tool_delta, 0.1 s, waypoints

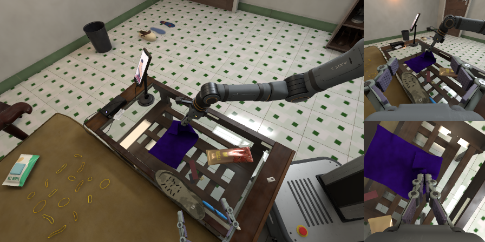R -27 688 468, -46 89 6, 14 1 99, 3. L 22 516 79, -24 7 97, 97 -4 24, 106. Camera 773, -5 82 57, 100 6 0

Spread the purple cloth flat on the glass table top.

R452547497481501536497 L500500500500500500500
